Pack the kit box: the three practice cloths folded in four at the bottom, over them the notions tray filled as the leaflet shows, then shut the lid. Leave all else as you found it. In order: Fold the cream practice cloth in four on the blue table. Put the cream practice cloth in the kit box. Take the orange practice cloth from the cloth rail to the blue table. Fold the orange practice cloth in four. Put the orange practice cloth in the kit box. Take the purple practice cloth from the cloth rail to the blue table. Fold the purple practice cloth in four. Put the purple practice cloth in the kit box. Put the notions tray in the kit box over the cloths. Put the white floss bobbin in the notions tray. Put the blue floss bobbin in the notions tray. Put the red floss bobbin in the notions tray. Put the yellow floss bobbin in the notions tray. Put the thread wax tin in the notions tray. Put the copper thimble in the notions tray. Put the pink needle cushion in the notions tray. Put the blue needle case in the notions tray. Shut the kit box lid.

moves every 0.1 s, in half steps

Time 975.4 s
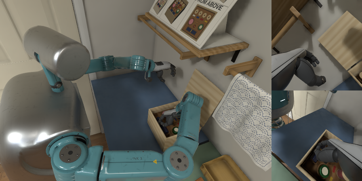C542 R544672369493591459458535584000t533578594i528610622m505540564e532624305 L548634430542589519419546465045t515484624i522423625m504423625e459632460

R502506500i501501499
R502506500i500499500
hold
R500504502
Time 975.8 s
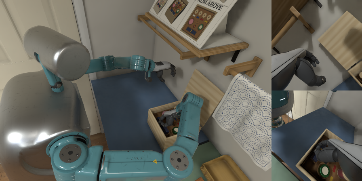C542 R544673369494591459459535584000t533578594i529610621m505540564e532625305 L548634430542589519419546465045t515484624i522423625m504423625e459632460

R502504502
R502504502
R502504502i500501500
R504504501500500500500
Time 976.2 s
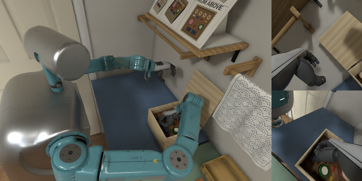C542 R545673370493591460458534584000t533578594i529609622m505540564e532625306 L548634430542589519419546465045t515484624i522423625m504423625e459632460

hold
R502502502
R502502502i499501499
R504502501
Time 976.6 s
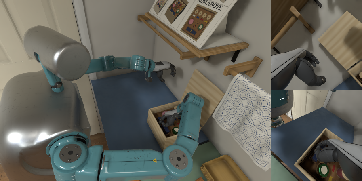C542 R545673370493591460458534584000t533578594i529610621m505540564e532625306 L548634430542589519419546465045t515484624i522423625m504423625e459632460

Ri499500500
hold
hold
R498500500i499499500
hold
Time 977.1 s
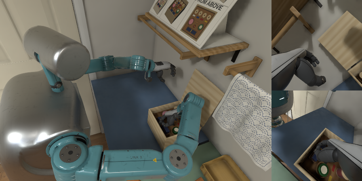C542 R546673370493591459458534584000t533578594i529610621m505540564e532625306 L548634430542589519419546465045t515484624i522423625m504423625e459632460

R498498498
R495496497
R495496497
R496494499i501500500
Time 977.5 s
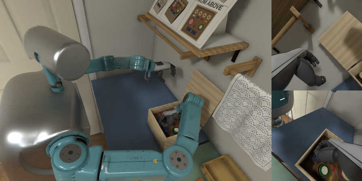C542 R545673369494591459458534584000t533578594i528610621m505540564e532625306 L548634430542589519419546465045t515484624i522423625m504423625e459632460

R496492499
R498490498
R500488500
R500490500
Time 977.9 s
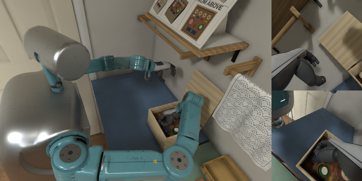C542 R544671369493591459458534584000t533578594i529610621m505540564e532624305 L548634430542589519419546465045t515484624i522423625m504423625e459632460

R500494500
hold
hold
R504484501
